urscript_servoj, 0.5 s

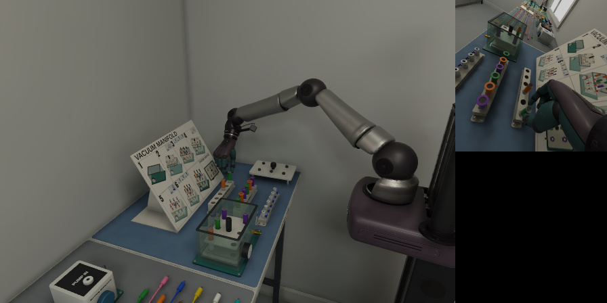R joints 26 65 23 52 16 77 -98, 639 -61 84, -14 2 -99, 15 99 0, 11, tips 15 28 124, 15 66 126, 6 44 74, -10 40 66, -22 39 60. Torso joints 721. Base. Camera 112 912 643, 44 -81 -39, -88 -48 -1
servoj([0.4602, 1.1313, 0.3996, 0.9047, 0.2742, 1.3431, -1.7101])
rq_move(224)
set_thumb([0.015, 0.028, 0.124])
set_index([0.015, 0.066, 0.126])
set_middle([0.006, 0.044, 0.074])
set_ring([-0.010, 0.040, 0.066])
set_little([-0.022, 0.039, 0.060])
set_torso([0.721])
set_base([0.000, 0.000, 0.0000])

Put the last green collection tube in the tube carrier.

servoj([0.4603, 1.1329, 0.3998, 0.9058, 0.2743, 1.3406, -1.7113])
rq_move(255)
set_thumb([0.015, 0.037, 0.125])
set_index([0.016, 0.056, 0.126])
set_middle([0.006, 0.044, 0.075])
set_little([-0.021, 0.039, 0.059])
